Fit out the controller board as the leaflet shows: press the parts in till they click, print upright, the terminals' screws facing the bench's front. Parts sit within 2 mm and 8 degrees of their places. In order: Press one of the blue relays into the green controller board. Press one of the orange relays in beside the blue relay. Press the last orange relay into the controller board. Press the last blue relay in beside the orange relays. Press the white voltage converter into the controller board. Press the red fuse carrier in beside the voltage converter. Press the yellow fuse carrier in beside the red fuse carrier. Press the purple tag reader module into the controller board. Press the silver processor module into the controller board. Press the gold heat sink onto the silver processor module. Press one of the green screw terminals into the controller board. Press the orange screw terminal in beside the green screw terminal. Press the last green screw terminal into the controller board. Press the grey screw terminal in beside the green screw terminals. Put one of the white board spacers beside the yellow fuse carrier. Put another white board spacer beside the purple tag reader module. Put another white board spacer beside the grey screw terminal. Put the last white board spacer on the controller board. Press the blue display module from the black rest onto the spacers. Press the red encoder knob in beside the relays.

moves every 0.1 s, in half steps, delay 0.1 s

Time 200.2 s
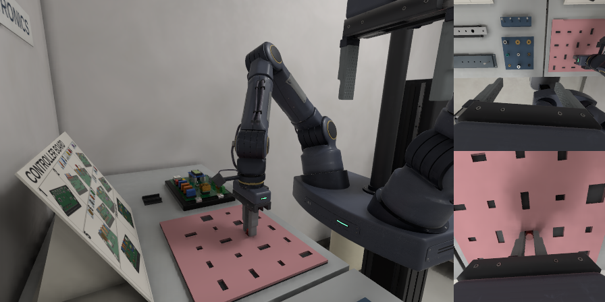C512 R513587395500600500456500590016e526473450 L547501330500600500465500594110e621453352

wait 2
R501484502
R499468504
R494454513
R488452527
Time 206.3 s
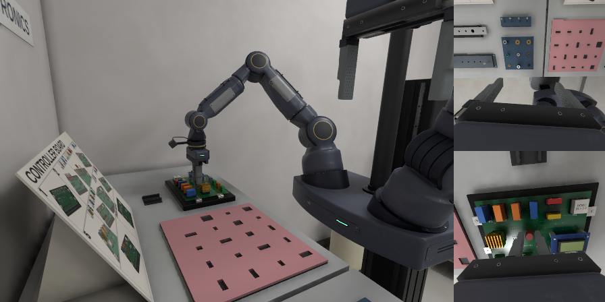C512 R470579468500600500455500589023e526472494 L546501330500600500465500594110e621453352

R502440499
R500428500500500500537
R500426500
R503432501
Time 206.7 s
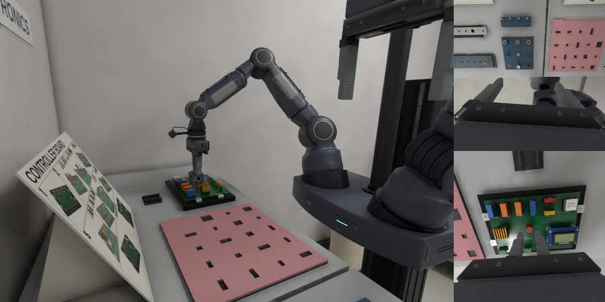C512 R470568468500600500455500589023e531468495 L547501330500600500465500594110e621453352

R502448499
R502464499
R502480499
hold
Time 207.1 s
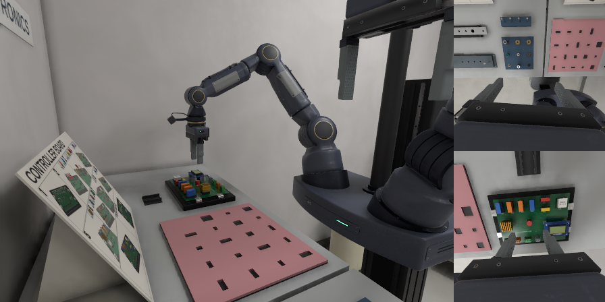C512 R470557468500600500455500589060e535464495 L547501330500600500465500594110e621453352

hold
hold
hold
hold
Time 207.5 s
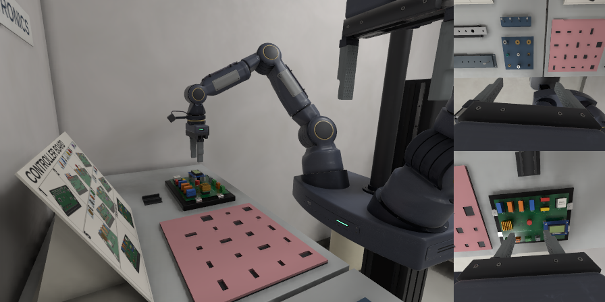C512 R470556468500600500455500589060e536464495 L546501330500600500465500594110e621453352

R503500501
hold
hold
hold
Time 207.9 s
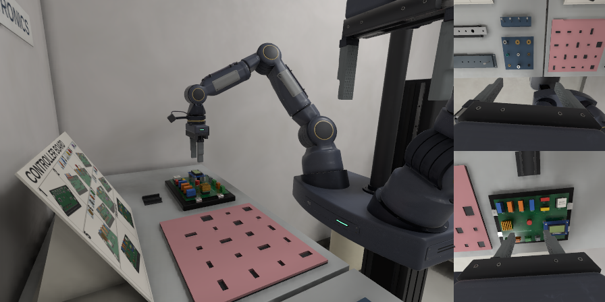C512 R470557468500600500455500589060e536464495 L546501330500600500465500594110e621453352

done
